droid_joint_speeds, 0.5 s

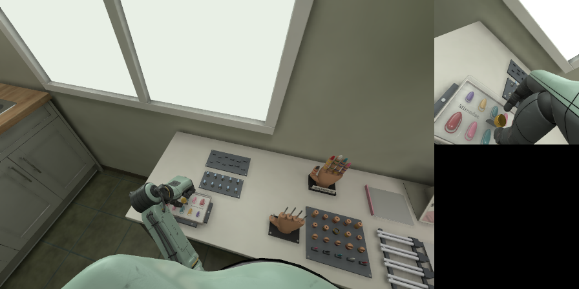R joints -79 5 113 -38 -102 45, 280 407 78, 7 -15 -99, 95 30 2, 21, tips 19 28 149, 20 84 150, 8 52 88, -13 48 79. Torso joints 669. Base. Head 41 49. Camera 89 52 847, 50 44 -75, 66 -75 0

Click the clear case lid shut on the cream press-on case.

[0.15, 0.01, 0.36, -0.01, -0.21, -0.34, 0.68, 0.002, -0.024, 0.000, -0.001, 0.026, 0.000, 0.000, 0.000, 0.000, 0.000, 0.000, 0.000, 0.000, 0.000, 0.000, 0.000, 0.00, 0.00]
